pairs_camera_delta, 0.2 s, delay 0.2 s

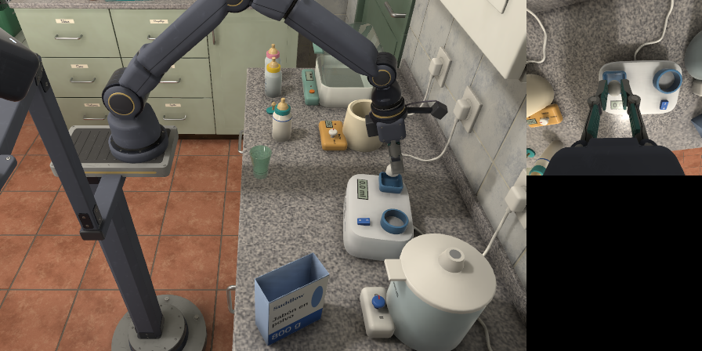R 289 -29 906, 31 72 62, -14 68 -72, 21. Camera 743, 1 -73 -68

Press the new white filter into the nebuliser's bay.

position x=+2 y=+8 z=+7 rotation rx=-0.1 ry=+0.3 rz=-0.3 grip=-3
